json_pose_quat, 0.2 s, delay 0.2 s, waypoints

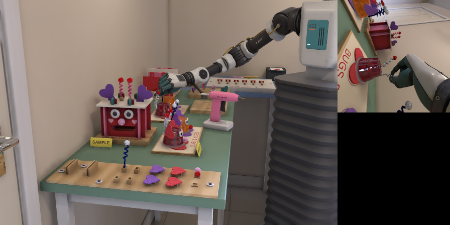R 503 -453 96, 72 -45 -52, 69 52 50, 0, tips 14 38 124, 16 56 125, 7 44 65, -10 42 58, -21 41 53. Base. Camera 1346 811 434, -56 -78 -27, -81 58 0
{"arm": {"position": [0.503, -0.453, 0.096], "rotation": [0.487, 0.488, 0.724, 0.015], "gripper": 0.000, "thumb": [0.014, 0.038, 0.124], "index": [0.016, 0.056, 0.125], "middle": [0.007, 0.044, 0.065], "ring": [-0.010, 0.042, 0.058], "little": [-0.021, 0.041, 0.053]}, "base": [0.000, 0.000, 0.000]}

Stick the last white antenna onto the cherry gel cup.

{"arm": {"position": [0.499, -0.442, 0.095], "rotation": [0.505, 0.464, 0.728, 0.011], "thumb": [0.015, 0.042, 0.122], "index": [0.016, 0.053, 0.124], "ring": [-0.010, 0.042, 0.057]}, "base": [0.000, 0.000, 0.001]}
